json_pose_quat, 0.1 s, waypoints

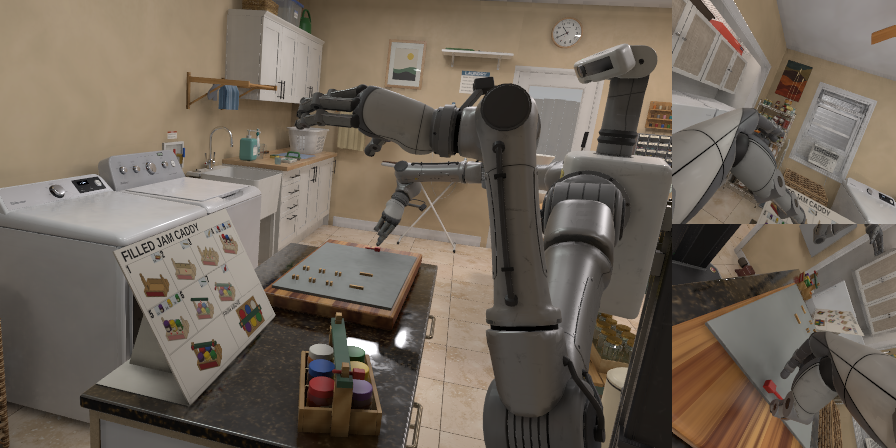R 724 -448 1018, 40 14 -91, -33 95 0, 21, tips 14 24 134, 17 76 136, 6 47 80, -11 43 71. L 390 469 1435, 86 -37 -34, -49 -78 -40, 104, tips 9 10 133, 25 -112 135, 6 -113 135, -11 -113 131. Base. Camera 22 1105 1465, 48 -85 -23, -85 -51 9
{"right": {"position": [0.724, -0.448, 1.018], "rotation": [0.214, -0.161, 0.963, 0.037], "gripper": 0.021, "thumb": [0.014, 0.024, 0.134], "index": [0.017, 0.076, 0.136], "middle": [0.006, 0.047, 0.080], "ring": [-0.011, 0.043, 0.071]}, "left": {"position": [0.390, 0.469, 1.435], "rotation": [0.009, -0.747, 0.334, -0.575], "gripper": 0.104, "thumb": [0.009, 0.010, 0.133], "index": [0.025, -0.112, 0.135], "middle": [0.006, -0.113, 0.135], "ring": [-0.011, -0.113, 0.131]}, "base": [0.000, 0.000, 0.000]}

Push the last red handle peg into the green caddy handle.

{"right": {"position": [0.725, -0.444, 1.018], "thumb": [0.015, 0.025, 0.135], "index": [0.016, 0.077, 0.136], "middle": [0.007, 0.047, 0.080], "ring": [-0.011, 0.044, 0.070]}, "left": {"position": [0.391, 0.469, 1.435]}}
